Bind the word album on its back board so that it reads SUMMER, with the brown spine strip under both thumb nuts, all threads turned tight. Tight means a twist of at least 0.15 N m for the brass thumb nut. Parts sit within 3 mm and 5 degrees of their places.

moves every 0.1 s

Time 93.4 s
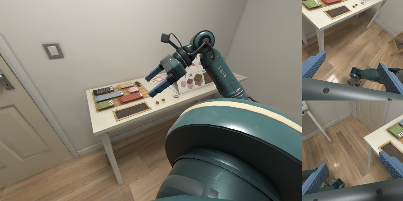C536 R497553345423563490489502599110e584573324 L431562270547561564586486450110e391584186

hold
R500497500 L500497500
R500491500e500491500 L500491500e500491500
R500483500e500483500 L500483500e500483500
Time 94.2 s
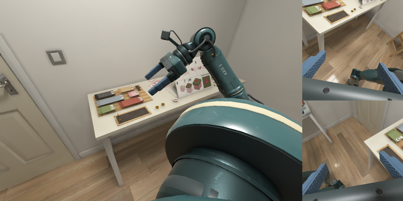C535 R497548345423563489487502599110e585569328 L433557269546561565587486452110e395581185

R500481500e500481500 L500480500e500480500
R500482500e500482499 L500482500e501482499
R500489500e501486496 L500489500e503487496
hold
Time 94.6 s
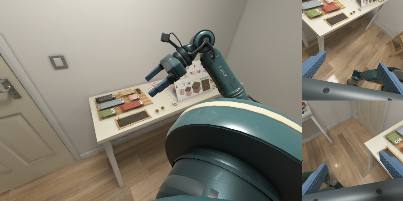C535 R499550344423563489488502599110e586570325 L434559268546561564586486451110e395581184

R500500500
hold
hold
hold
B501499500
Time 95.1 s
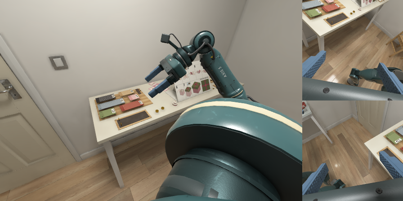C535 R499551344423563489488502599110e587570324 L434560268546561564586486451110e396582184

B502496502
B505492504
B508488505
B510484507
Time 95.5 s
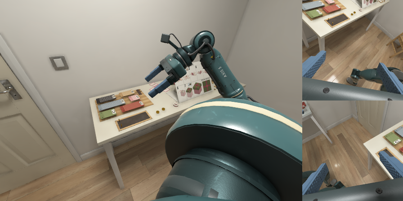C535 R497550345423563489487502599110e584569328 L433559269546561565587486452110e395581185

B512480509
B515476510
B517473511
B519470513
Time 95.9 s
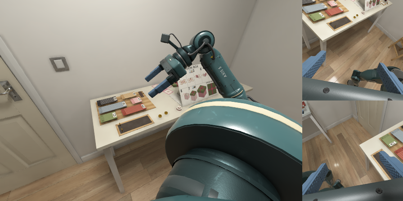C536 R499554349423563488486502599110e587574331 L435564272545561565587486453110e398586187

B521468515
B522466515
B523464516
B523463516
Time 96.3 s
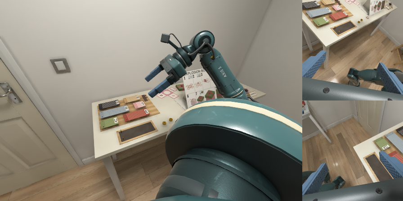C535 R498547347423563489488502599110e585567331 L433556271546561564586486452110e395579188

B524462517
B524462517
B525462517
B524462516
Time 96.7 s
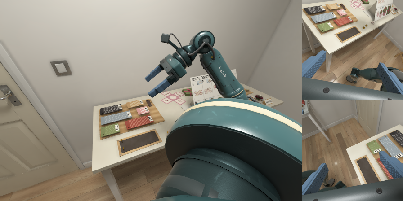C535 R495550347423563488486502599110e583569328 L432559270545561565587486453110e395581184

B523463516
B522465515
B521467514
B520470513
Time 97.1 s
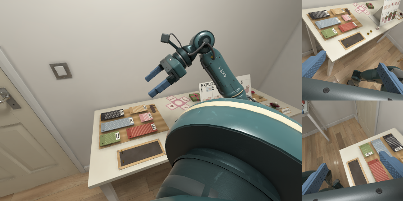C535 R496551347423563488487502599110e583570328 L432560271545561565587486453110e394582186

B518472513
B516475511
B513479509
B511483508
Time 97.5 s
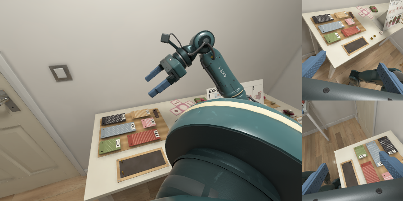C536 R496553346423563489487502599110e584572326 L432562270546561564586486452110e394584185

B509486506
B506490504
B503494502
hold
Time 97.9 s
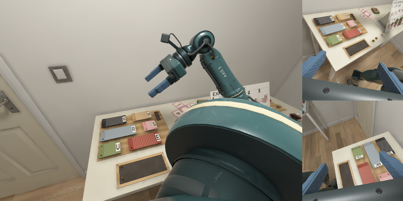C535 R499551347423563489487502599110e586570327 L434560271546561564587486452110e396582185

L500500499
hold
hold
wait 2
R499501501
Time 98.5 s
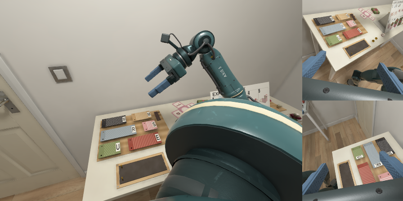C535 R499551347423563489487502599110e586570327 L434560271546561564587486452110e396582186

R497502502499500501500
R495503503498500501500e497503502
R493503504497499501500e495503504
R491504505497499502500e494504504
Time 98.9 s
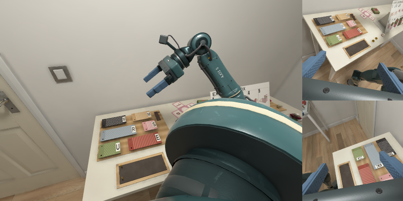C535 R497552348423562488487504599110e585571328 L434560271546561564587486452110e396582186

R489506506497499502500e495505503
R488508506496500502500e493506503
R486508507496500503500e491507504
R484510507496499503500e490507505
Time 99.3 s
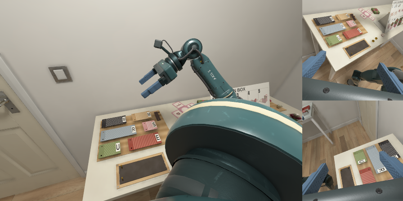C535 R491555350421559483486509599110e582574330 L434560271546561564587486452110e396582186

R481512508495499502500e489506507
R479513508495499502500e488506507
R477514507495499502500e487506507
R476516506495498501500e487507507
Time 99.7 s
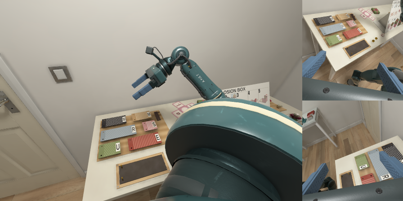C535 R484560353420555478484515598110e577576333 L434560271546561564587486452110e396582186

R474518506496498501500e485506508
R473520506496499501500e484506508
R471522504496499500500e484505508
R470523502497498499500e483503509
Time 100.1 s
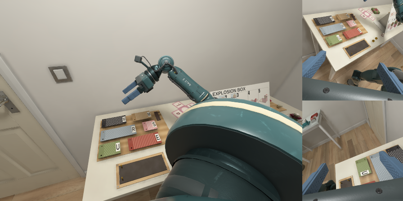C535 R471570356420553472481522596110e570578337 L434560271546561564587486452110e396582186

R470524501498498498500
R470526500499498498500
R471527500499498497500e482501509
R472528499500498497500e483498509
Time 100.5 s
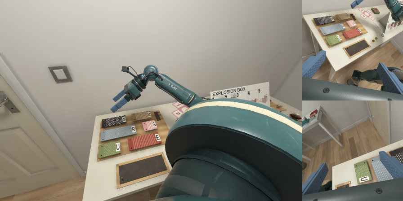C535 R458581356423555468478525594110e562579341 L434560271546561564587486452110e396582186

R474529498501498496500e483496509
R475529497502498495500e483496509
R477530498504498495500e483495509
R480530499504498495500e484494508
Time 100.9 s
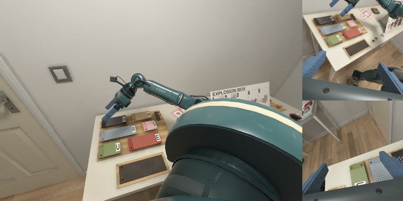C535 R447594355428561467476523594110e554577345 L434560271546561564587486452110e396582186

R483529500504498495500e485493508
R485528501505498495500e486491508
R488528502506498494500e486492507
R491526503507498494500e487492506
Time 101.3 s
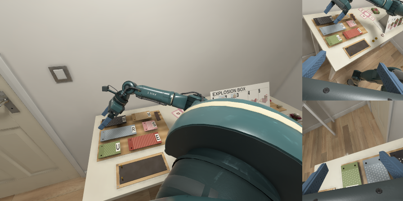C535 R441606355435569469475518595110e548574348 L434560271546561564587486452110e396582186

R493525504507498495500e488491506
R494523506507499495500e489490506
R496521507507499495500e490491505
R498519508507499495500e491492504
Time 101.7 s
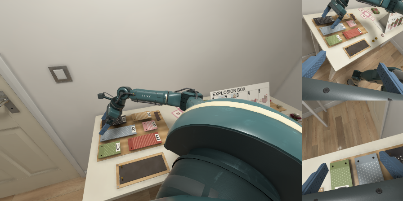C535 R438616357440576475474511596110e543570350 L434560271546561564587486452110e396582186

R500517508506499496500e493492504
R501514508505499496500e493492504
R501512509505499497500e495494503
R501510508505499497500e496495502
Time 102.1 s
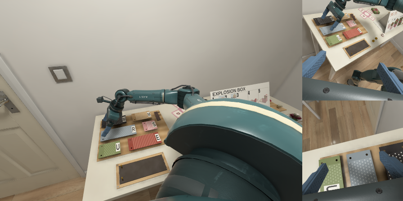C535 R438623361446582481472504596110e540567352 L434560271546561564587486452110e396582186

R502508506504499498500e496495502
R501505504503500498500
R501503503
R501502502
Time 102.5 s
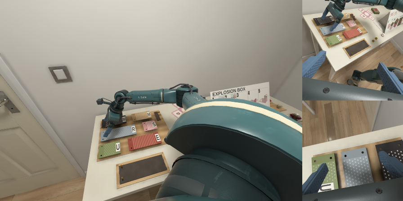C535 R439625363448584484472500596110e539566352 L434560271546561564587486452110e396582186

hold
R500500500
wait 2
R502505500500500500478
R505512501
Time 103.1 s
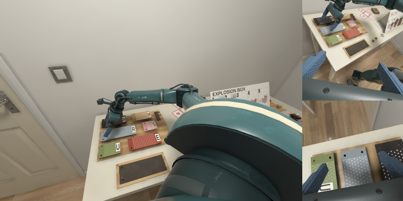C535 R439626363449584485472500596110e539566352 L434560271546561564587486452110e396582186

R508519502
R509521503501501500500
R507519502
R503515501
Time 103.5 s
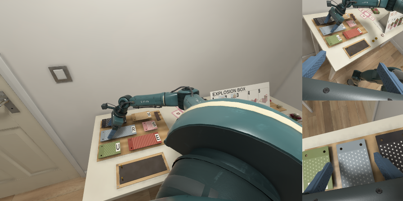C535 R443634364449585486473499596088e540568351 L434560271546561564587486452110e396582186

R501514500
R500513500
R500509500
R500505500
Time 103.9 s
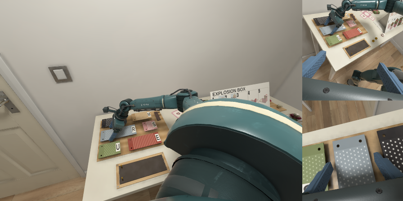C535 R443640364449585486472499596088e540570351 L434560271546561564587486452110e396582186

hold
hold
R499500500500500500481
hold
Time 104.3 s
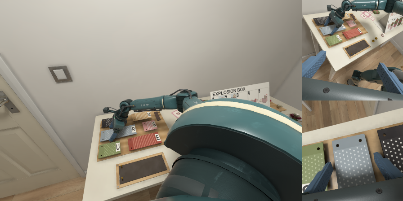C535 R443640364449585486472499596085e539571350 L434560271546561564587486452110e396582186

R500500500
hold
R500499500
R500493500
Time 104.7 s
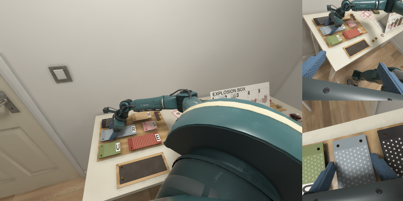C535 R443640364449585486472500596075e539571350 L434560271546561564587486452110e396582186

R501485499500500500490
R507480493
R514480485
R524486474
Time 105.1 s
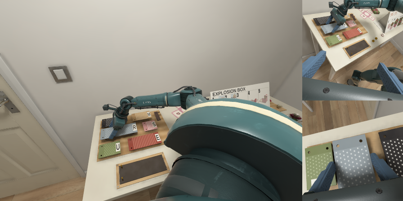C535 R446633361449585486473499596075e545567351 L434560271546561564587486452110e396582186

R533495465
R538500460
R538501459
R537501459500500499500
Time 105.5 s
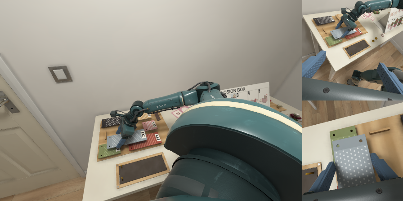C535 R461631345448584486473499596075e560560349 L434560271546561564587486452110e396582186

R537501459
R537501459
R536502461
R533503464
